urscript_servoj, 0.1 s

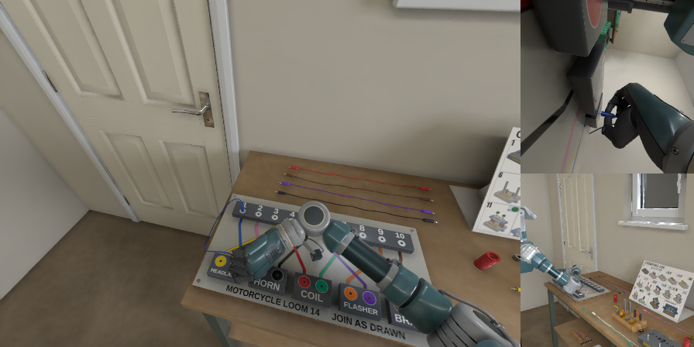R joints 43 26 -64 98 116 -70 -142, 355 145 901, 4 87 -50, -99 11 12, 0, tips 15 37 106, 19 55 109, 6 46 62, -10 44 56, -22 42 51. Torso joints 707. Base. Camera 133 18 1433, 70 18 -69, 24 -97 0
servoj([0.7449, 0.4491, -1.1222, 1.7084, 2.0234, -1.2193, -2.4714])
rq_move(255)
set_thumb([0.015, 0.037, 0.106])
set_index([0.019, 0.055, 0.109])
set_middle([0.006, 0.046, 0.062])
set_ring([-0.010, 0.044, 0.056])
set_little([-0.022, 0.042, 0.051])
set_torso([0.707])
set_base([0.000, 0.000, 0.0000])

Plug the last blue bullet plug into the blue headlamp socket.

servoj([0.7433, 0.4517, -1.1285, 1.7076, 2.0248, -1.2160, -2.4769])
set_thumb([0.022, 0.063, 0.085])
set_index([0.026, 0.027, 0.083])
set_middle([0.006, 0.046, 0.063])
set_torso([0.706])
set_base([0.000, 0.000, 0.0002])
